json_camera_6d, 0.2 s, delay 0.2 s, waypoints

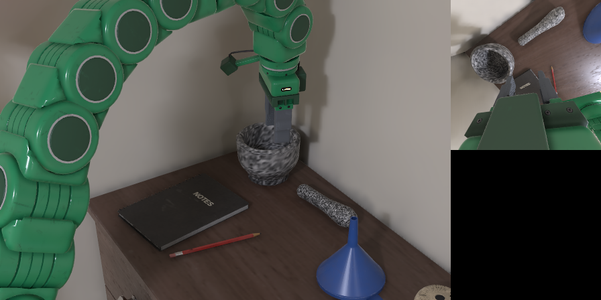R 96 -42 1377, 2 82 57, 21 55 -81, 50. Camera 841, -4 -86 -51
{"arm": {"position": [0.096, -0.042, 1.377], "rotation": [0.978, -0.133, 0.160, 0.207, 0.554, -0.806], "gripper": 0.050}}

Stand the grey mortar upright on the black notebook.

{"arm": {"position": [0.094, -0.032, 1.421], "rotation": [0.969, -0.154, 0.192, 0.245, 0.550, -0.799], "gripper": 0.050}}
